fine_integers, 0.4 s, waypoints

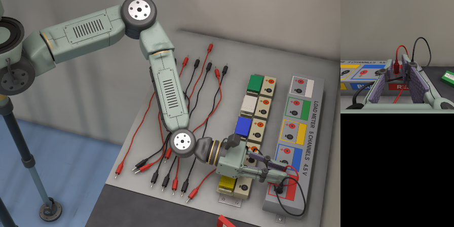R 896 -233 83, 94 -32 -7, -32 -95 0, 22. Base. Camera 621 -873 1084, 1 64 -77, 100 -2 -1
89556,-23282,8290,21229,-3474,19726,2178,0,0,0

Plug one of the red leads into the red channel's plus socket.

86455,-22131,10255,21569,-2600,19259,2180,10,-1,1
